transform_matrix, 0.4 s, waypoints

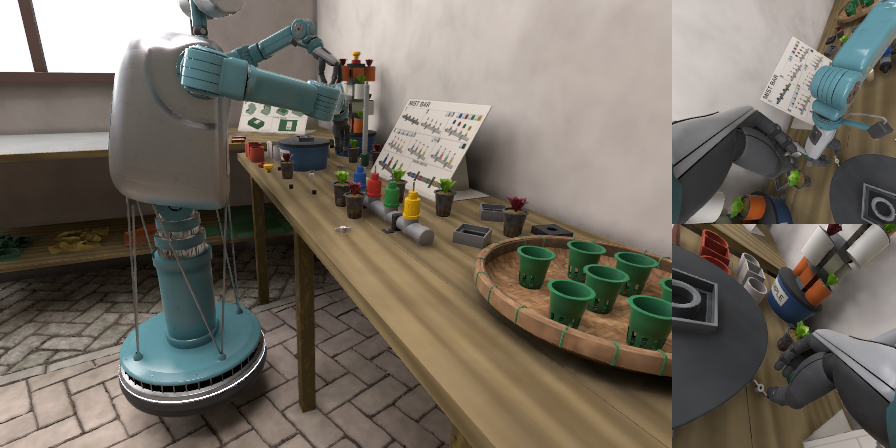R 590 149 833, 0 0 -100, 70 71 0, 26, tips 15 27 125, 24 67 126, 6 67 126. L 564 205 1052, 0 -1 -100, -77 64 0, 4, tips 15 -36 125, 24 -53 125, 6 -58 125. Base. Camera 26 -1227 1078, 35 87 -34, 93 -37 1
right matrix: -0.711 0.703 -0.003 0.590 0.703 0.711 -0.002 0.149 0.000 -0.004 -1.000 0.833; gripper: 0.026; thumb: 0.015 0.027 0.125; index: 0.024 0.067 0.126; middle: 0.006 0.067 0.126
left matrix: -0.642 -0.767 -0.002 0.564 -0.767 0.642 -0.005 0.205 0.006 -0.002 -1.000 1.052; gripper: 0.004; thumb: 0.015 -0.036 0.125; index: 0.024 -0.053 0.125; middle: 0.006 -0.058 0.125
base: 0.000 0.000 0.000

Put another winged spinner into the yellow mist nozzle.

right matrix: -0.711 0.703 0.005 0.592 0.703 0.711 0.003 0.150 -0.001 0.005 -1.000 0.776; gripper: 0.025
left gripper: 0.000; thumb: 0.015 -0.042 0.123; index: 0.023 -0.052 0.125; middle: 0.006 -0.054 0.123
